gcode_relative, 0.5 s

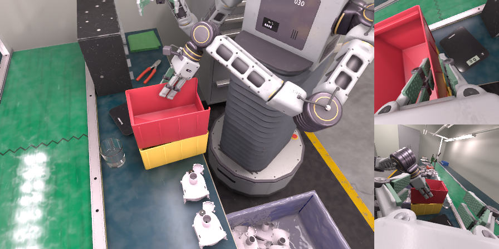R 435 -315 403, 69 71 -14, 71 -70 -6, 112. L 574 -139 226, 52 -25 -81, -50 -86 -5, 22. Camera 1002 381 860, -45 -44 -77, -70 72 -1

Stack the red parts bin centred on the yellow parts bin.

T2 G91 G1 X-26.3 Y12.6 Z40.4 A-0.3 B0.3 C0.0 S87.8
